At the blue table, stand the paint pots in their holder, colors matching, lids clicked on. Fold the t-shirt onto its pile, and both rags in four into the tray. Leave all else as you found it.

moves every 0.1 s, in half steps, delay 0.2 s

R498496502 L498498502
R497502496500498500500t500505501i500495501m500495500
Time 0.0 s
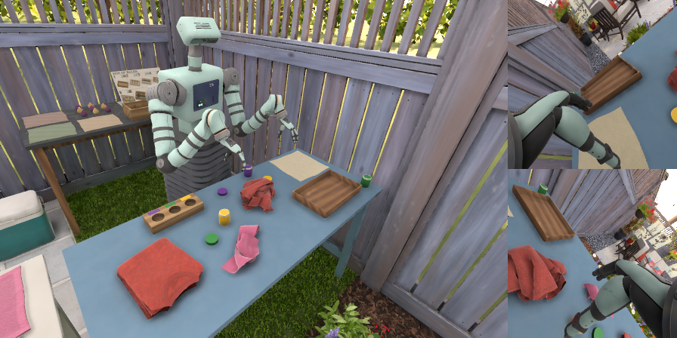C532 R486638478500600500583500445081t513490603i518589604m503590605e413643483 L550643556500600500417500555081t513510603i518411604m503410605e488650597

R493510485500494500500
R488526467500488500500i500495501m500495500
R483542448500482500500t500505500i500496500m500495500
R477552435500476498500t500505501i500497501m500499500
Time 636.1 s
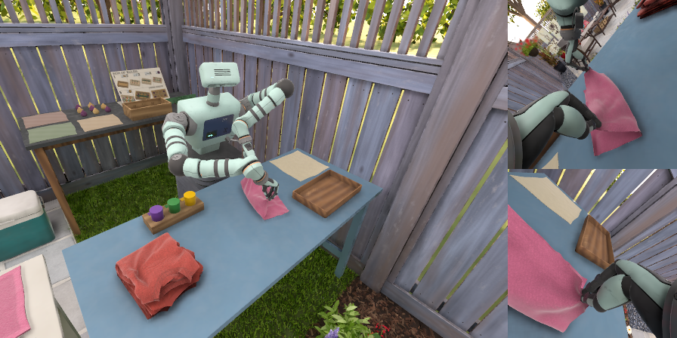C532 R525670464500600500594500534000t514532604i518540605m503537605e432633465 L502665518500600500441500581000t509455600i515460603m502453606e542579565

R522510512498498498500 L527514516500496500500
R522512512500498500500 L525518514
R520514513500498500500 L523520514500496500500
R520514511 L520522513500496500500
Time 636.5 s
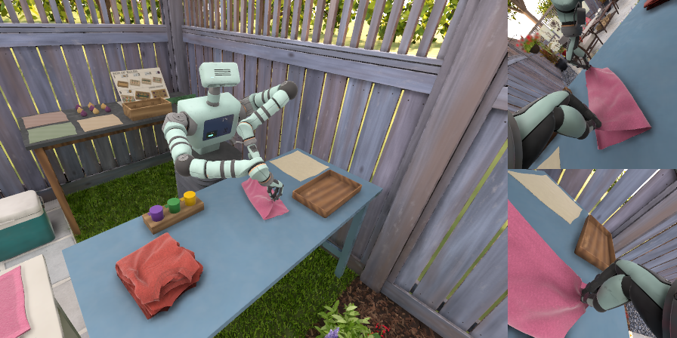C532 R531673466500600500594500535000t514532604i518540605m503537605e438635467 L508669521500600500439500579000t509455600i515460603m502453606e547581568

R518516511500498500500 L518524511500496498500
R516518510 L516526511500496498500
R513520508 L516528510500496500500
R512520508 L515526508500496500500
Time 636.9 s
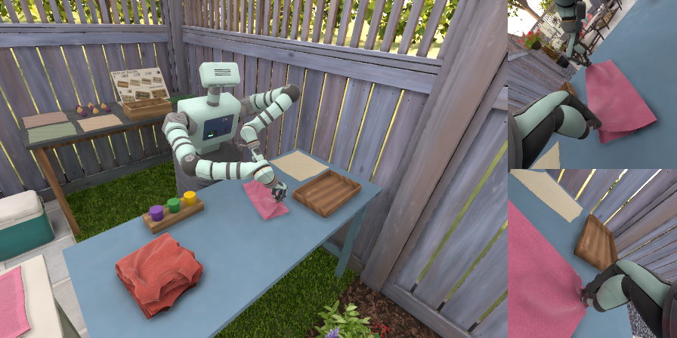C532 R535677469500600500593500536000t514532604i518540605m503537605e443637470 L513674523500600500437500578000t509455600i515460603m502453606e551586569

R512520508500498498500 L516526510500496500500
R512522508 L512530510500496500500
R509524507 L509530507500496500500
R505526505 L507530505500496500500
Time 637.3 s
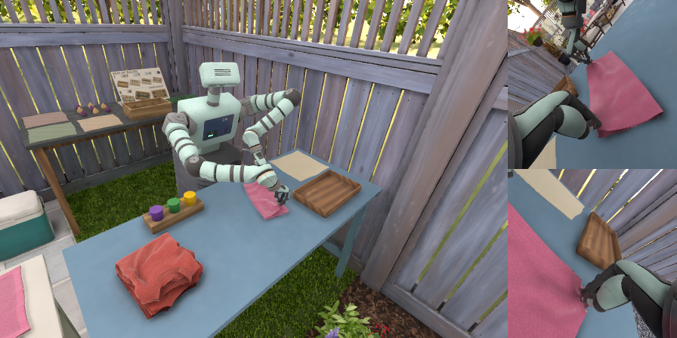C532 R539682470500600500593500537000t514532604i518540605m503537605e446639473 L517681525500600500435500576000t509455600i515460603m502453606e553591569

R503524504 L505528505500496500500
R501516504 L503518504
R501508504 L503510504500498500500
R498502502 L500504502
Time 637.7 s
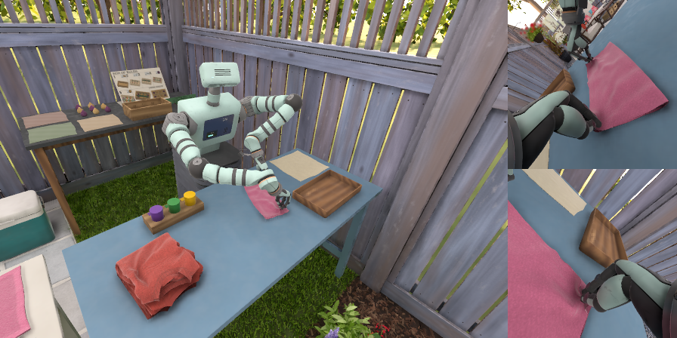C532 R541688471500600500593500538000t514532604i518540605m503537605e448642475 L519688526500600500432500574000t509455600i515460603m502453606e555597567

hold
hold
hold
hold
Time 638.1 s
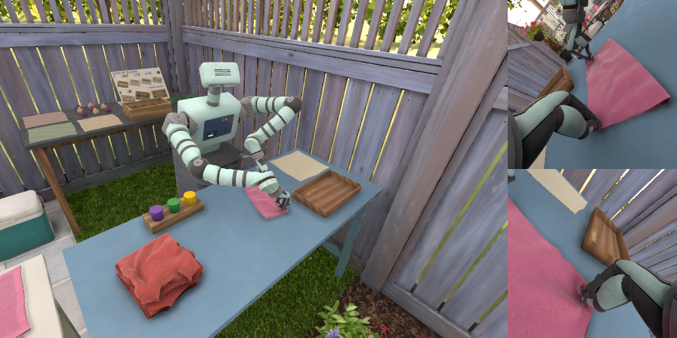C532 R541690471500600500593500538000t514532604i518540605m503537605e449643475 L519690526500600500432500573000t509455600i515460603m502453606e555599567

hold
R496496501
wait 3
R501498504t502520491i498487493m502496496 L498496502t506492496i501508496m502508496
R505498503t500507497i500499499m501505499 L499494504t504504501i501499499m502501497e496494499
R507496503t499493500i500514501m500516500 L499494506t504518505i502488502m501493499e500494502
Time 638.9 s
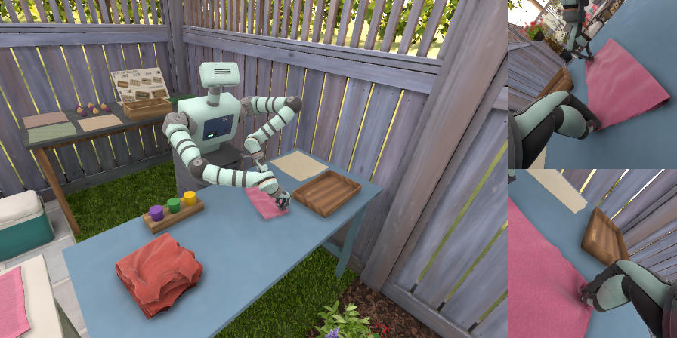C532 R541690471500600500593500538000t514532604i518540605m503537605e448643475 L519690526500600500432500573000t509455600i515460603m502453606e555599567

R507496505t499487501i500517501m499517500 L499494506t503523505i501485502m501490499
R507496507t499485501i499517500m499515500 L499492506t504525505i501485502m501491499
R507498505t500491501i499510500m500510500 L499492506i501491501
R507498503m500505500 L499494506t501505500m500499500
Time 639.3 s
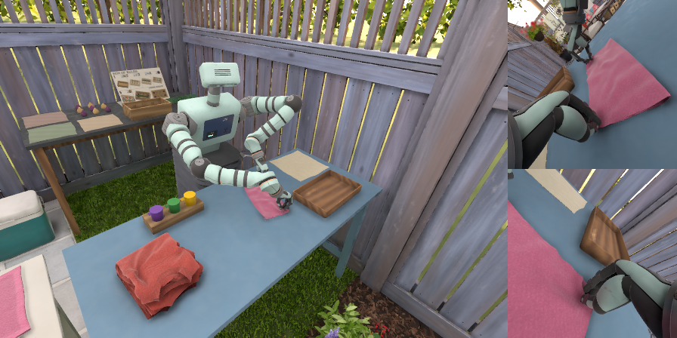C532 R542690471500600500593500538009t513528604i518550606m504550605e450643476 L519690527500600500432500573003t511465602i517453604m503448605e555598567

R505496503 L499494506
Ri500499500 Lt499498500
Rt500501500
hold
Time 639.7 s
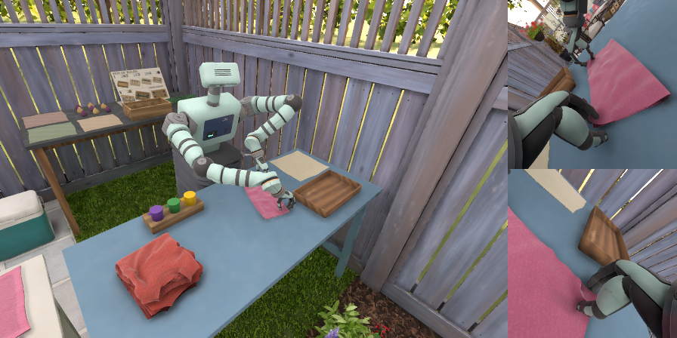C532 R544690471500600500593500538027t513519605i517560606m504559605e452643478 L519689528500600500432500573023t513479604i518444605m504443605e555597568

R498498502
L498498502
hold
R496494503t500497500i500503500m500502500 Lt500503500i500496500m500497500
R496488503t500495500i500506500m500505500 L498490500t500509500i500491500m500491500
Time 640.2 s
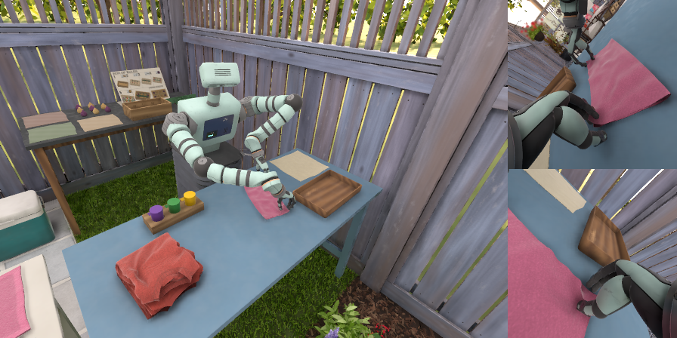C532 R544691472500600500593500538026t513520605i517559606m504559605e453643478 L519689528500600500432500573022t513478604i518444605m503443605e555597568

R496482501t500495500 L498482502500504498500
R496468503 L500470502500506498500
R496458503 L500460502500508500500
R490454502 L504458497500512500500
